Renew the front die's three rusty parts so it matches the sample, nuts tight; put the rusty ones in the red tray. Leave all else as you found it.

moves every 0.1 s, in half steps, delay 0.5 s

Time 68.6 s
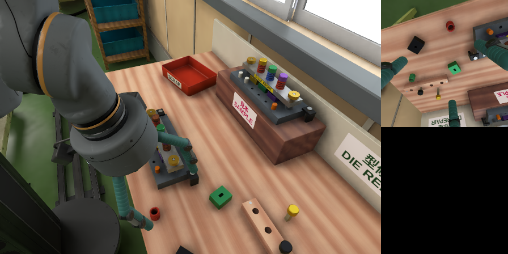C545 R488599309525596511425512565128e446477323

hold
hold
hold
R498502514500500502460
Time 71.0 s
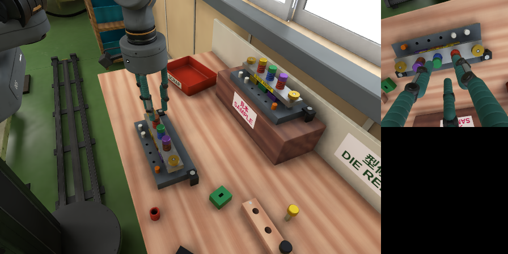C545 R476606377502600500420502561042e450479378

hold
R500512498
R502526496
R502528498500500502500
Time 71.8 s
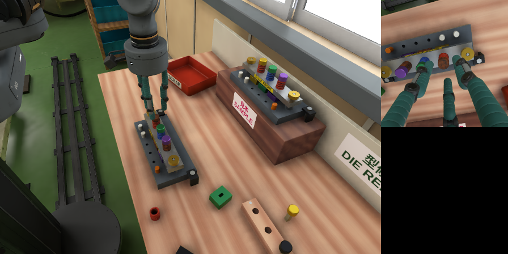C545 R475612382500600500420500560042e454483382

R500504500
hold
hold
R500500500
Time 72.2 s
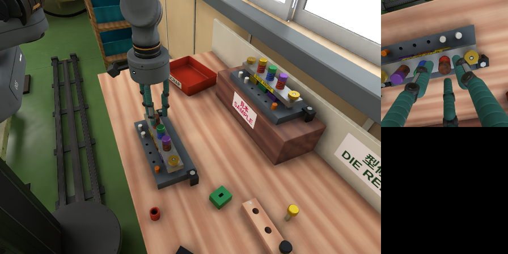C545 R475617382499600500420499560042e458487382

hold
hold
hold
R500484500
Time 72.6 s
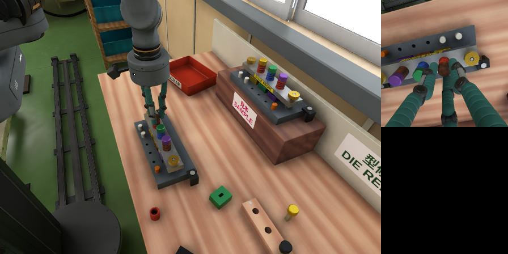C545 R475618382499600500420499560024e459488382

R500464500
R500442500
R500432506
R512442532
R525460564500500500500
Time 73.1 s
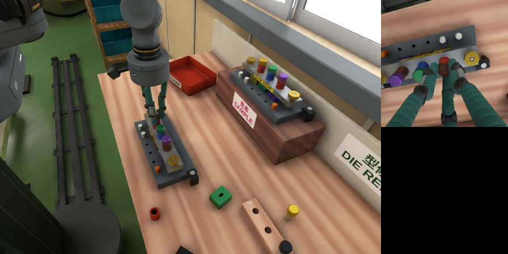C545 R475618382499600500420499560023e458487382

R533484590
R537502602
R537510606
R539512606502502498500
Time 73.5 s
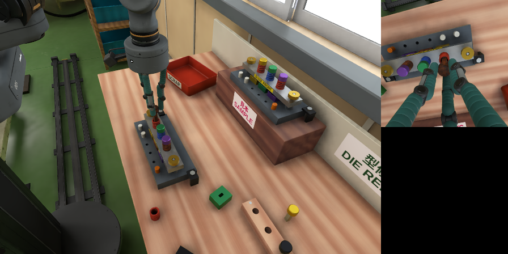C545 R475608382500600500420500560023e451480382

R539512606
R539512606
R539512606
R539512606
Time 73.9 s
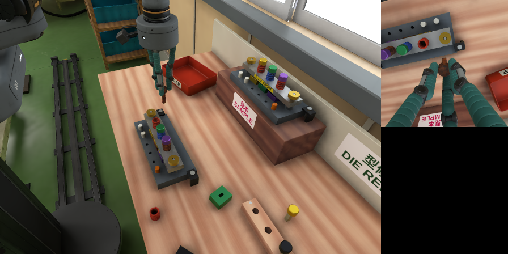C545 R481603399499600499420500560023e449481393

R539514602502502498500
R537518598
R533524588
R527528572504500498500
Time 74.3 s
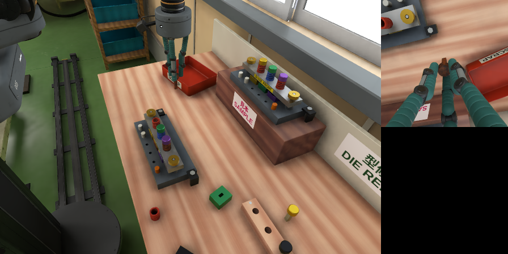C545 R490606422499600499421500561023e453489406

R520530544
R512526518
R504514502
R502504500
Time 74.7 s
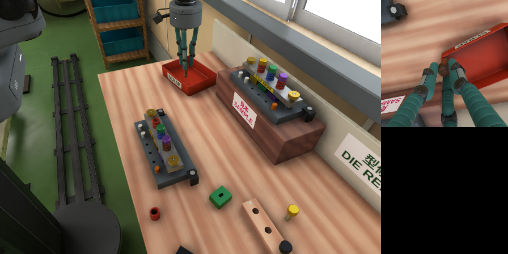C545 R498609446499600498422500562023e459505421

hold
hold
R500512496
R500524494
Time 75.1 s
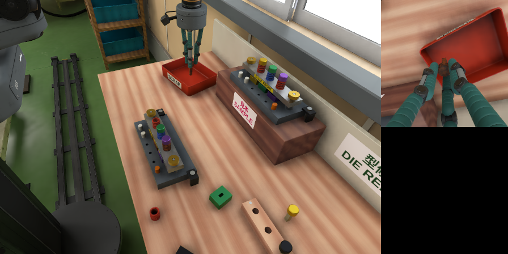C545 R502615455500600499422500562023e461512424

R500540494
R500548496
R500546498
R502536500
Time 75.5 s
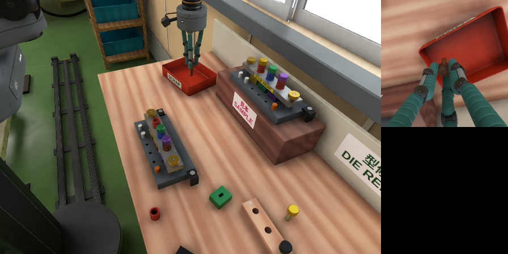C545 R502616455500600500422500562023e461512424

R500524500
R500516500
hold
hold
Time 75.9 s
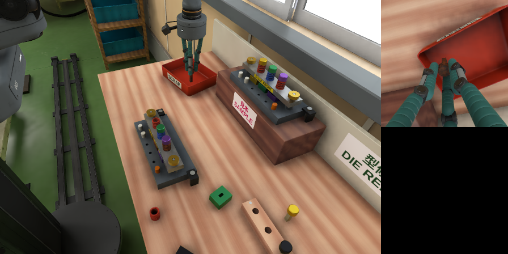C545 R502623454500600500422500562023e463517424

R500504500498500500519
R500502500
hold
R500498500
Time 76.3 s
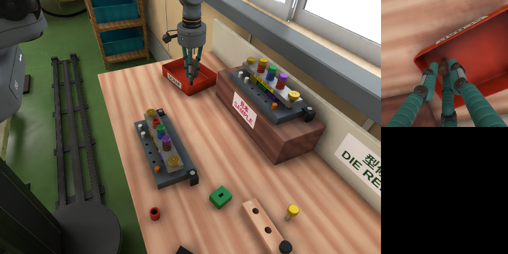C545 R502629454500600500422500562023e464521425

hold
hold
hold
hold
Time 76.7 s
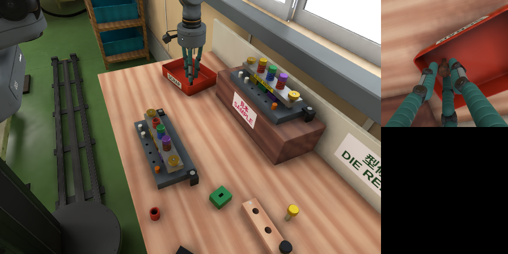C545 R502630454500600499422500562029e464522425

R500484500
R498466496
R496448478
R492438456
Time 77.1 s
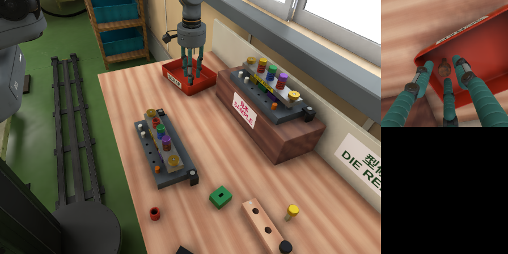C545 R502629454500600499422500562042e463521425

R487446428
R483464406e487434450
R483478396
R481484392
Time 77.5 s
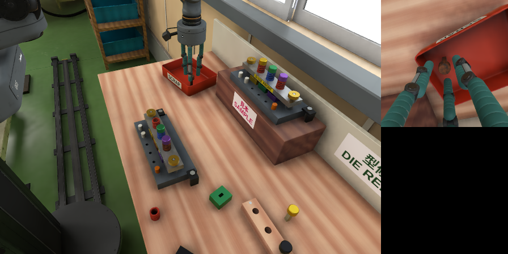C545 R502625453500600499422501562042e462515423

R481488392
R481488392498498502500
R481488392
R481488394
